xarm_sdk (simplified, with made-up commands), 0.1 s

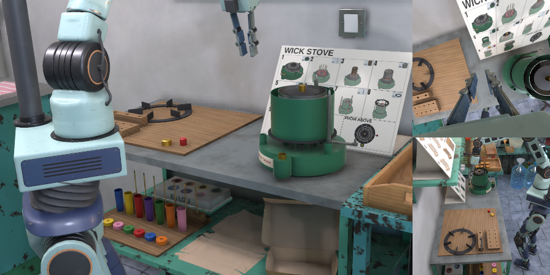R 541 305 1150, 20 14 -97, 56 -83 0, 25. Base. Camera -43 -1182 1408, 27 91 -31, 95 -30 -5
arm.set_servo_cartesian([541.0, 304.6, 1150.3, -179.9, -14.4, 34.3])
arm.set_gripper_position(156)
base.move(0.0, 0.0, 0.0)

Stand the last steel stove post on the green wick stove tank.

arm.set_servo_cartesian([504.6, 344.7, 1142.9, -179.4, -14.4, 35.3])
